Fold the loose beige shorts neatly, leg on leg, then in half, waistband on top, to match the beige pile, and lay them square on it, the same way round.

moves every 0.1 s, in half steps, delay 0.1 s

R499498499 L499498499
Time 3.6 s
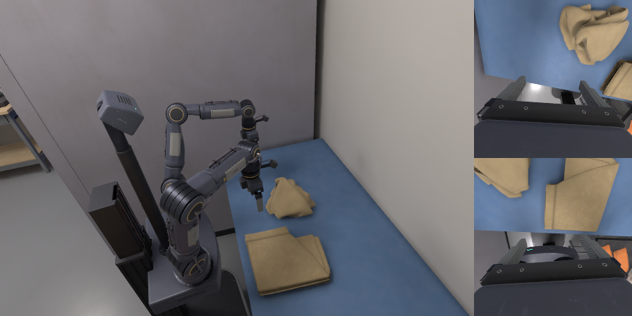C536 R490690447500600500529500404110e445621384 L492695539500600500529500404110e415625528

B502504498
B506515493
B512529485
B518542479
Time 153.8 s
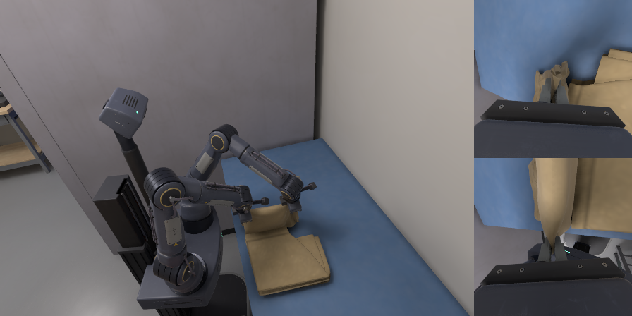C536 R476723455493590544514544411007e431618396 L528723463505589545517543411007e468636477

R506516453 L506514453
R506516450503500500500 L506514450
R508516452 L508514452
R508514452 L506514453
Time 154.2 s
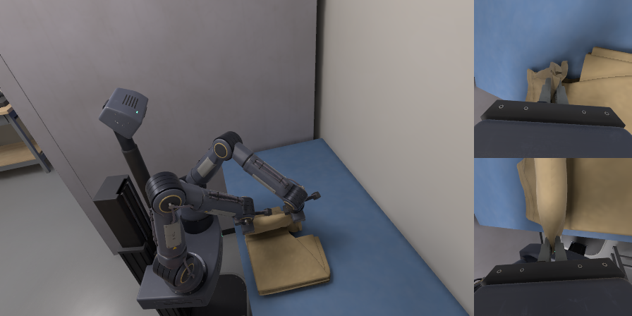C536 R477726445493589545514546412007e433619391 L530727453505589545517543412007e471640470

R508514452 L506514453
R505514452 L505512452
R505516452e508504491 L505514452
R505514455501500501500 L506514453
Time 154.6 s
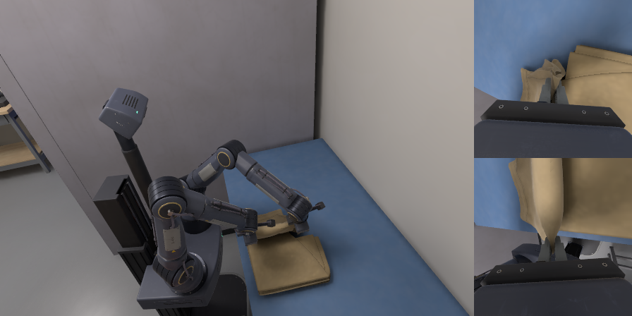C536 R479729436493589545514546412007e435619388 L531730444505589545517543411007e473644465

R506516453 L508514455
R506514453 L508512455499500499500
R506514453 L506512453
R504512459501500499500 L504510459
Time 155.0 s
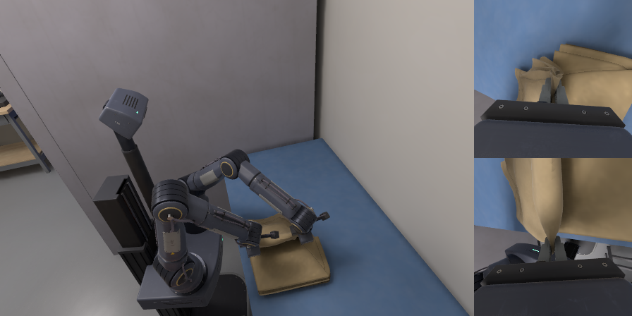C536 R481733425492589546514546413007e437620384 L533733433506590544518543411007e475652456

R504510467 L504510467
R503506480 L503506480
L500500492
hold
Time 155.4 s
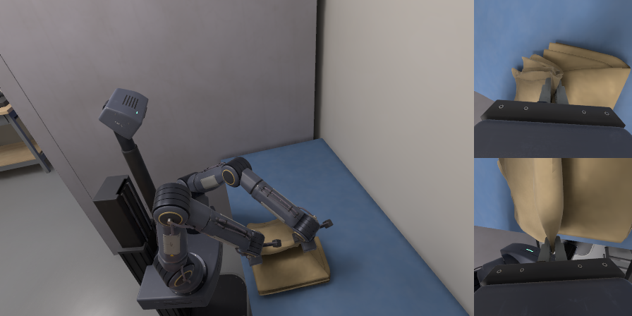C536 R481735420493588547514547413007e438621383 L534735428506590544518543411007e476656453

R499498501
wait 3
R499498504 L499498504
hold
hold
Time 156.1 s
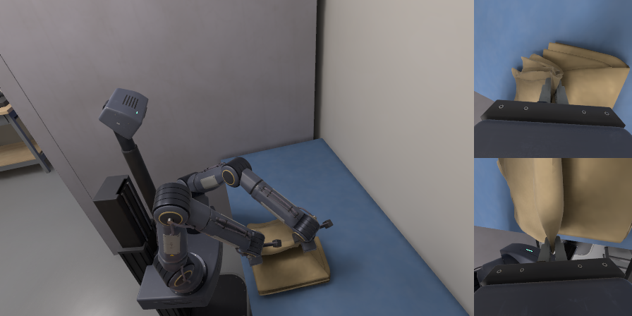C536 R482734420493588546514547413007e439621383 L534735428506590544518543411007e476656453

hold
hold
R499502496 L499502496
R500504489 L500504489
R501508479501500501500 L501508479
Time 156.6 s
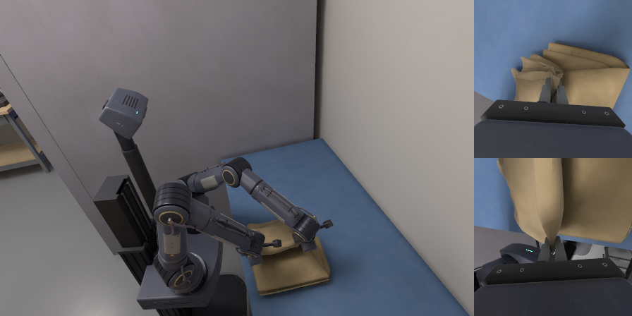C536 R482735419493588546514547413007e439621383 L534735428506590544518543411007e476656453

R501510470 L501508473499500499500
R502512469501498499500 L501510470
R502512466501498499500 L501510470500498500500
R504512467 L501512470500498500500
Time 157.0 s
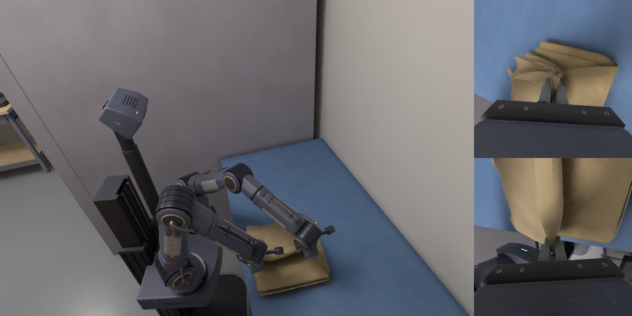C536 R482737413493588547515548414007e441622381 L535737422506590544518542411007e477661449

R502512469 L502512472
R502512469500500500500 L502512472
R502512469501498499500 L502512472
R504514467e523508497 L502512472500498500500
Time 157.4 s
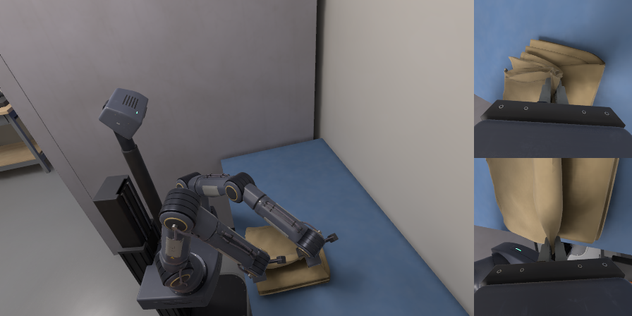C536 R483740406492587548515549414007e444623379 L535740416506590544519542411007e477668444

R502512469e523510500 L502512472
R502512469500500500500 L502512472499498499500
R502512472503498500500 L501512473
R501510476 L501508479
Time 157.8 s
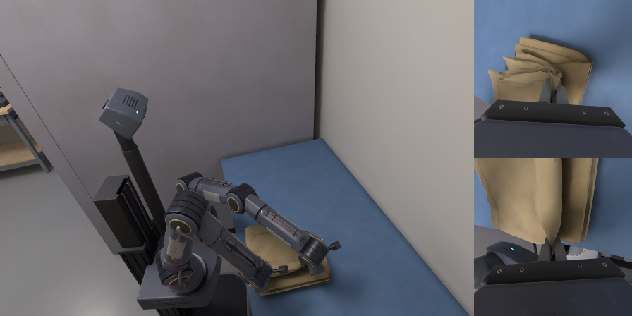C536 R484743399492587549517550415007e449625377 L536743409505590543520542411008e478680438

R501508482 L501508484
hold
L499502499
hold
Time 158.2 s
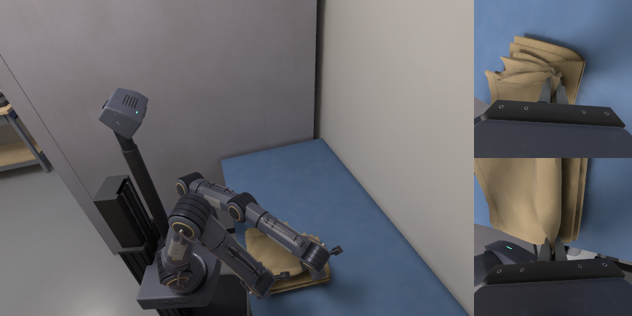C536 R485744396492586550517551416008e450626376 L537744406505590544520542411008e478686436

hold
R499502499497500500518 L499502501499500499518
hold
hold
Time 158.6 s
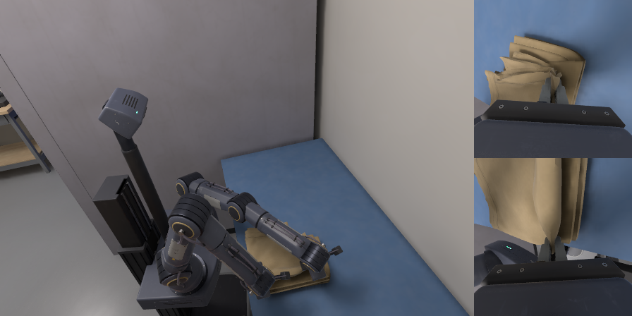C536 R485744396492586550517551416008e451626376 L537744406506590544520542411008e478685436

R499502501
L499500501
hold
L499496501
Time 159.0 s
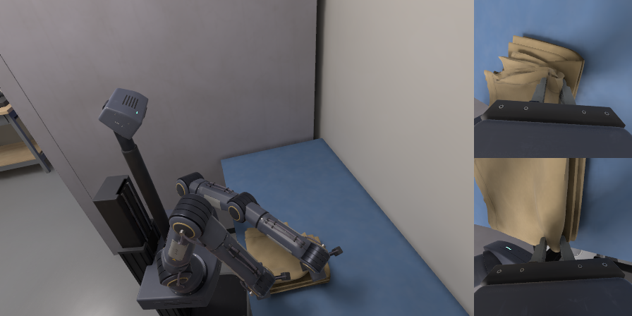C536 R485745396492587549517550415026e451626376 L537745406506590543520541411026e478685436

R499496496 L499496496496500499500
R501494487 L501494487491500497500
R503490480 L503488477486500497500
R503488477499500499504 L502486469482500496504
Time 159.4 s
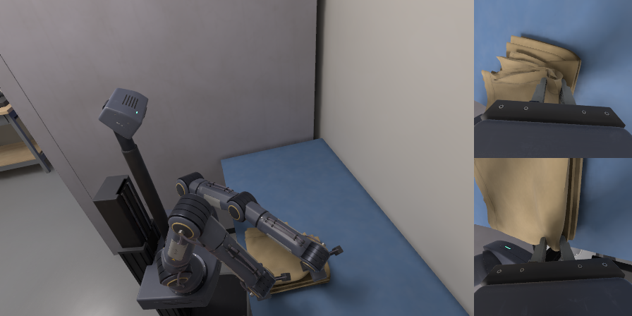C536 R485744394492587549517550415026e450626376 L537744404507592540521538410026e478685436

R502490475497500500500 L502486469477502495500
R502490475496500499507 L502486469477502495507
R503488477496500499500 L504486473479502496500
R503484477493500499504 L502484475479502496504
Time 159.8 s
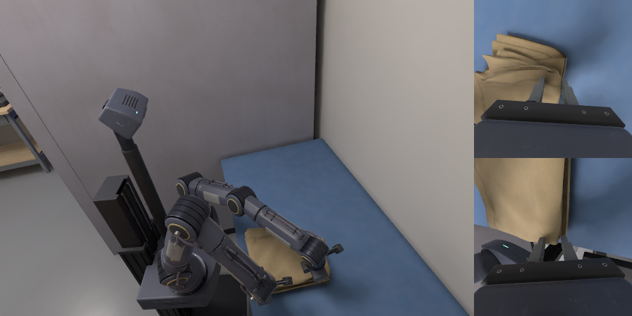C536 R486742388493588547518548414033e448625374 L538741396510597524521521405033e478678439

R504480476490500499500 L501478476480502497500
R504474476489500497503 L501474476482502496503
R504468479487500499500 L500470480483500497500
R501464484487500499506 L498468484483500497505
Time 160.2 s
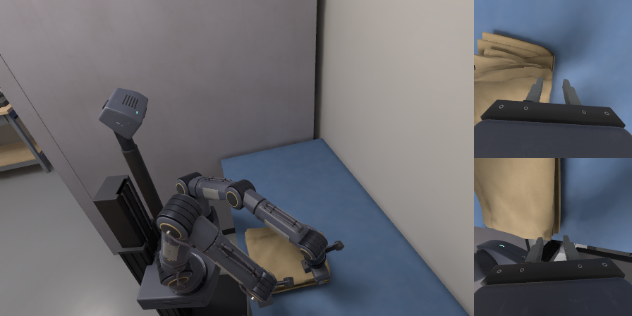C536 R487738383494591542518542411040e444624374 L539737392512598512520510402040e478673441

R498464490489500497500 L497468492489500497500
R496466496490500499505 L496466499494500497506
R494466497490500499500 L493466502497500500500
R496466499490500499506 L493466507497502500505
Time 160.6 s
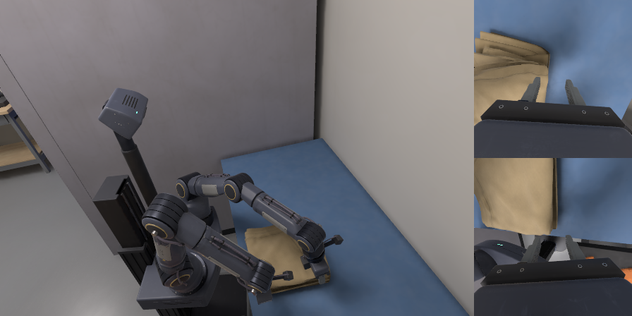C536 R487730381494594534518535408051e436621374 L538731390514599505520503402051e477667444

R494464500491500497500 L493466510
R494464500491500497505 L493464510499500499506
R493464499493500499500 L492464511
R494464500492500500506 L490462516497500500505
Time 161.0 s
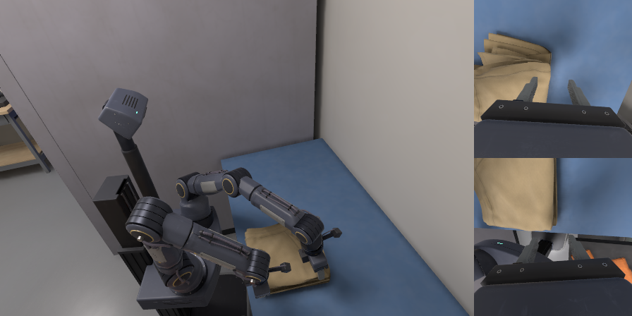C536 R486723381496596528519528406062e427620371 L537724391514599504520501402062e476663446

R494462500490500499500 L489462523
R494462500490500499500 L489462526497500500503
R494468500493500499500 L489468523
R494478500496500499500 L492476517
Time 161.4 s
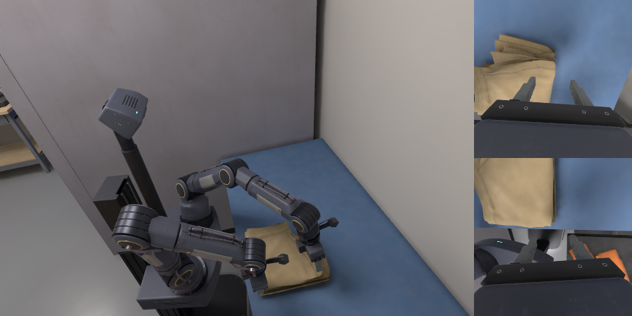C536 R485716380497597522519522404068e419621367 L536716395514599502519499402070e474655451

R497488500 L494486511
R496494501499500501503
R497498503
hold
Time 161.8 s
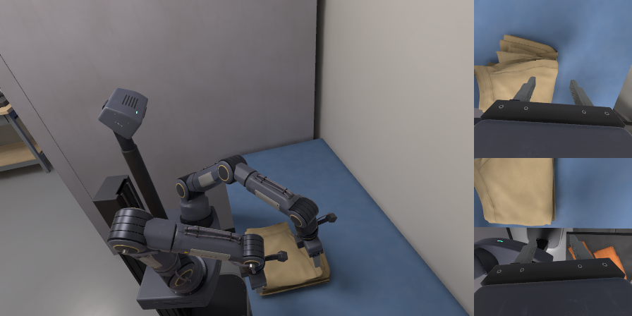C536 R485714380496598521518521404068e417621365 L535714397514599502519500402070e473652453

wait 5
R497498503
hold
hold
hold
R500504517499498499497 L499504513500498500503
R500512534497498497493 L497512523500496500506
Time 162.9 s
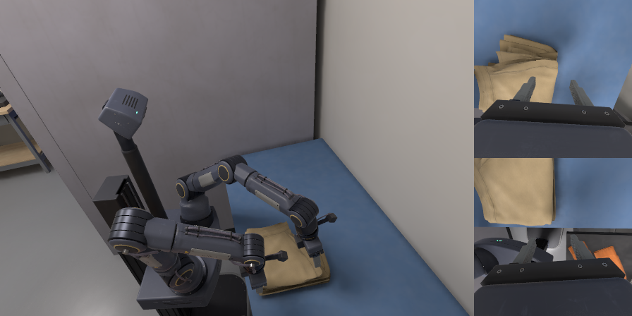C536 R485714380496598521518521404071e417621365 L535714397514599502520500402070e473652453

R502522549496500499500 L496522535499494499500
R504530557493500499489 L496528541499494499510e505480535
R505534558493500499500e537492548 L496534541499492499500
R504538554493500499496 L496538535499492501503
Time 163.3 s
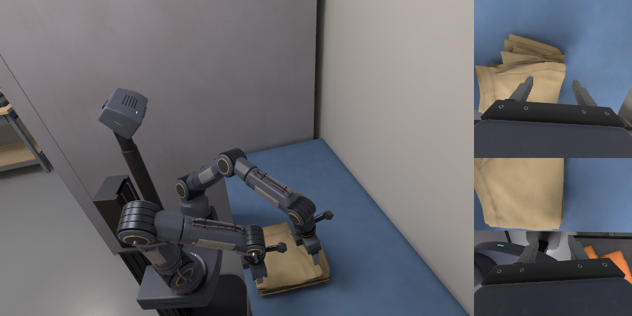C536 R486719390497599517520517403060e421620369 L535719404514599503524499403080e473649458

R501540542494500497500 L496540530499492501500
R502544535494500497496 L496544527500492500504
R502544527493500499500 L496544521499492499500
R500546520493500499500 L499546516499492499500
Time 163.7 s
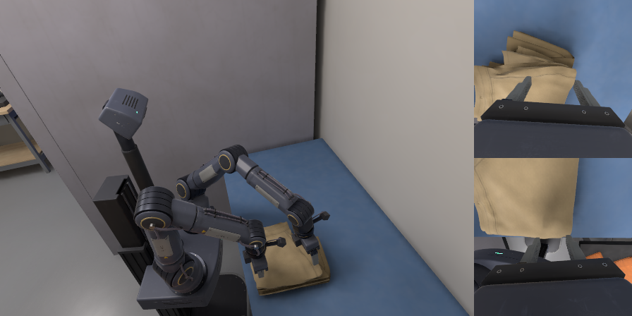C536 R487728399498599512520512403052e428619379 L534728409514599503529499404087e474647462

R499548510 L499548510
R499550504499500499500 L499550504500496500500
R499542501499500499500 L497544503
R499534501 L497534500
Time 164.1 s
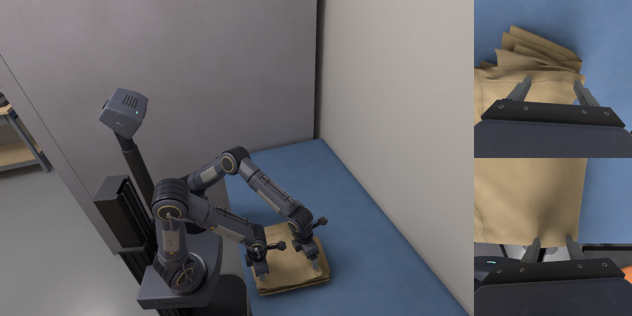C536 R487739400498600509520509402052e437620386 L535739411514599503533498406087e476649462

R497526503 L497524500
R499520501500500500497 L497520500
R499518501 L497518503
R499514501 L499514501
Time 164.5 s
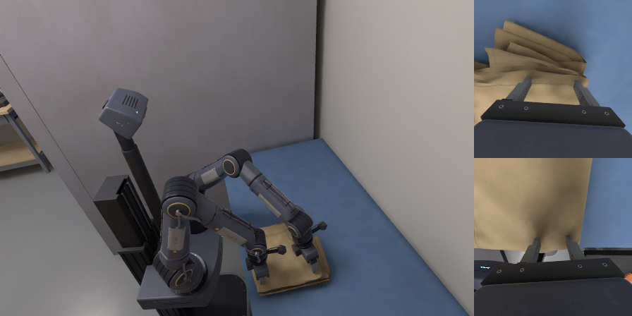C536 R487744400498600509520509402052e443621389 L534744411514599503533498406087e477652460

R497508500500500500508 L499508501
R497504500
hold
R499502501 L499500501
R499492501 L499492501
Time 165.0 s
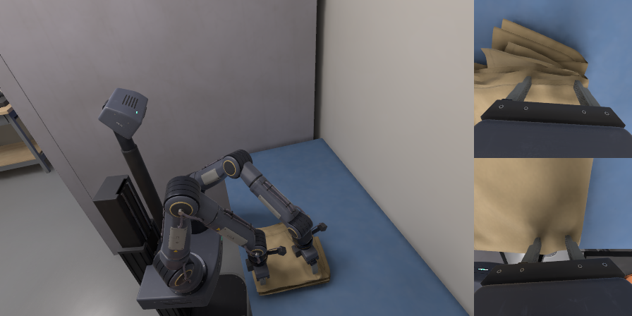C536 R487745400499600508520508402050e444622390 L535745411514599503533498406087e478652460

R497482500 L499480501
R497466500 L499462501
R499450501 L497448500
R497436503 L497436500
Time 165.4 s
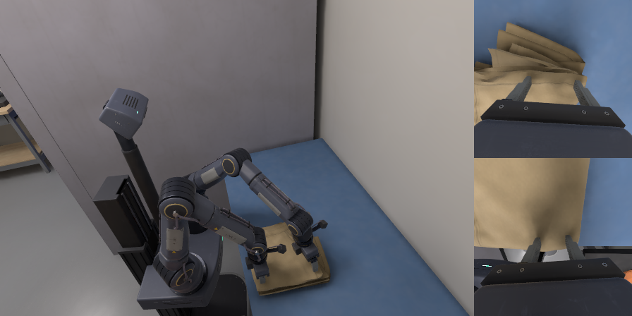C536 R487739400498600509520509402050e438620387 L535739411514599503533498406087e476650461

R497432503 L497432500
R499432501 L499432501
R499440501 L499440501
R499462501e476498488 L499462501
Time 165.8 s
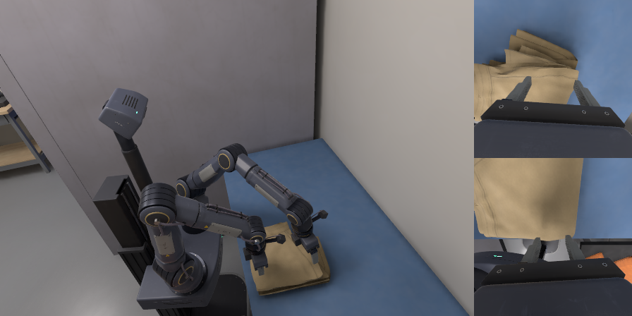C536 R487725400499600509520509402050e428619380 L535726411514599503533498406087e473646463

Re493498502
L499498501
hold
hold
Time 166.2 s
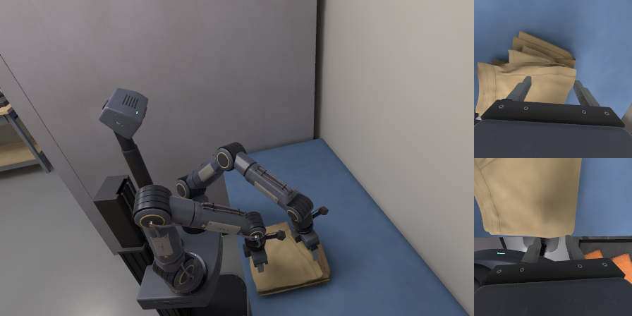C536 R487724400498600509520509402050e427618380 L535724411514599503533498406087e473645463

hold
R496488499499500499511 L493488518499502501505
R491476497499500499532 L486474537500504503513
R487460496499500499500 L480458558500506503500
R484454493497500500540 L473452571500508503514
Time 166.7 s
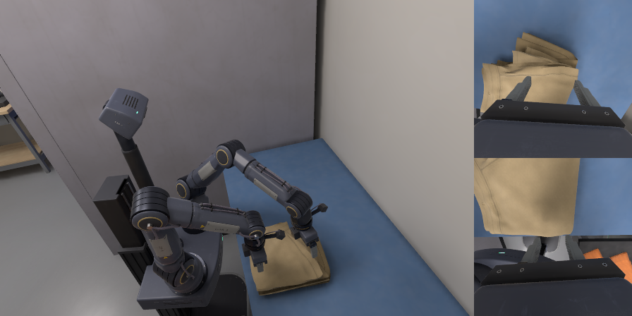C536 R486721400499600508520508402050e423619376 L533720416513599502531498405100e471641469

R486452492496500499540 L470450582500508506500
R484456493496500499540 L469456584500508506500
R484460493497502500530 L469464584500506506500
R483464492497502500500 L466470584500506506500
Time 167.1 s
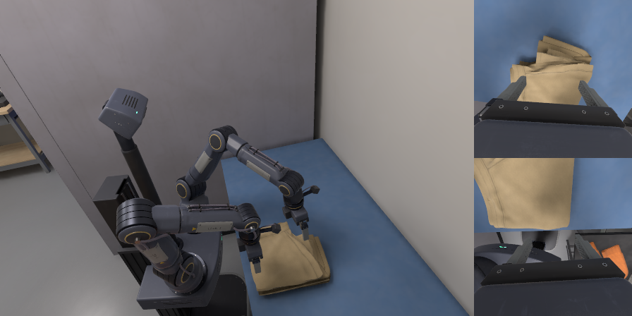C536 R484711398500600506520506402101e417620367 L527711432510599501526499403108e464632483

R484466490 L466472587
R484468493497500500500 L466474587501504504500
R484468493 L464474585
R486468492497502500500 L463476587499502504500
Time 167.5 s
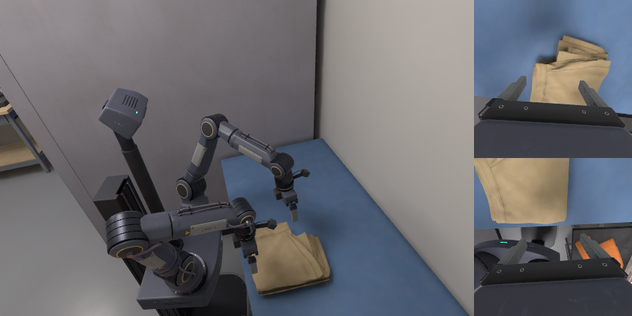C536 R481705396500600505519505402110e414622362 L522706448507600501523499403108e457627493

R486470492 L460478587499502504500
R484474493497502500500 L459478588500504506500
R484476493 L460480587501504504500
R484476490 L459484588500504503500
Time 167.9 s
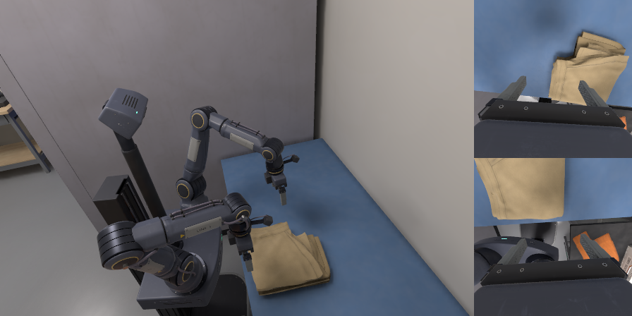C536 R478699395500600503518503402110e411625356 L514702466505600500520499402108e447623506

R484478490497502500500 L457486590500504503500
R483480492 L456486588501502504500
R486484492 L453488591501502504500
R486486492497500500500 L454492587499502504500
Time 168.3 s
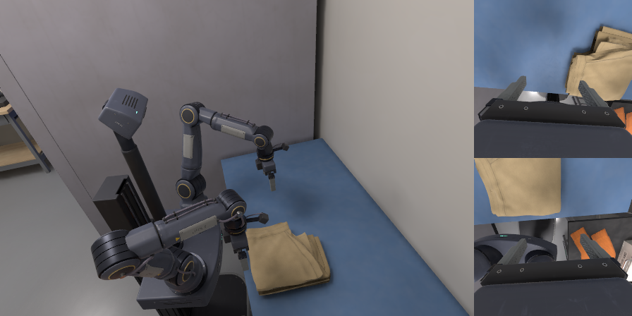C536 R475694392500600501516501401110e408628351 L505698487502600500518500402108e431622516

R487490493e498510482 L461496574500502503500
R490494496499502499500 L472498554500502503500
L485498527
hold
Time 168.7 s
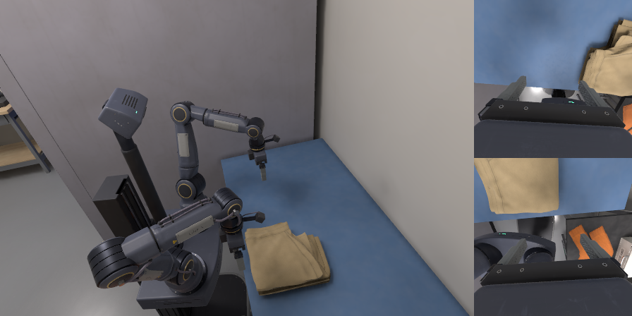C536 R473692391500600500516500401110e408629348 L498698501500600500516500401108e424622520

R497498500
hold
hold
hold
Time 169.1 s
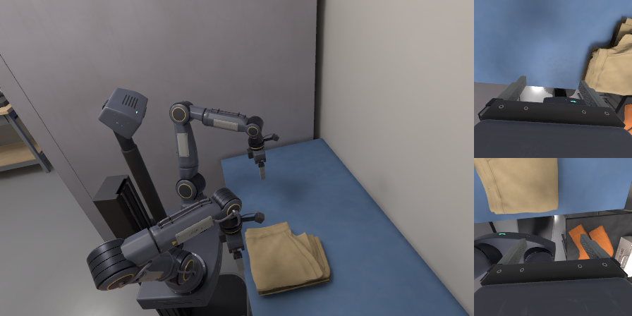C536 R473692391500600500516500401110e408630348 L498698501500600500516500401108e424622520

R499500499 L499500499
hold
hold
hold
hold
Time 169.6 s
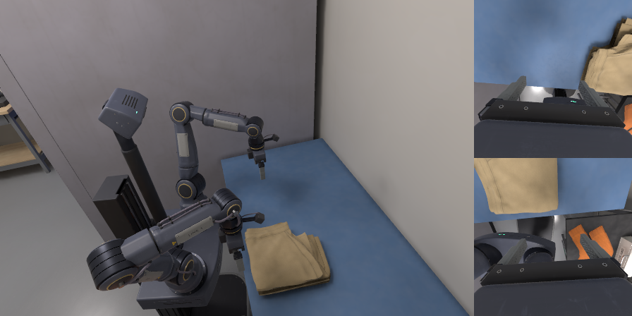C536 R473692391500600500516500401110e408630348 L498698501500600500516500401108e424622520

hold
hold
hold
hold
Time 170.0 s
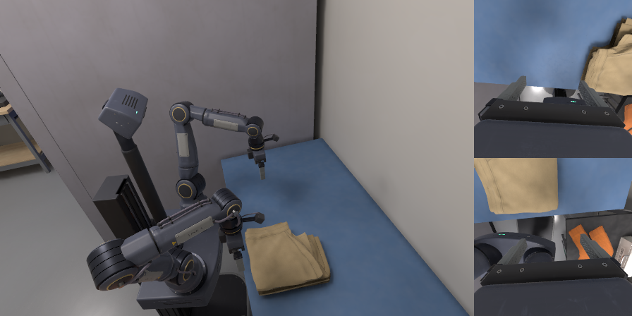C536 R473692391500600500516500401110e408630348 L498698501500600500516500401108e424622520

hold
hold
hold
hold
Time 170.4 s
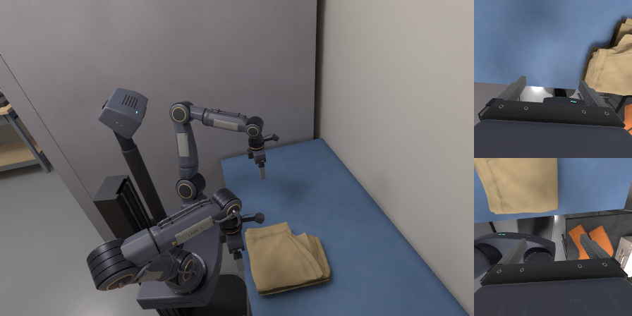C536 R473692391500600500516500401110e408630348 L498698501500600500516500401108e424622520

done
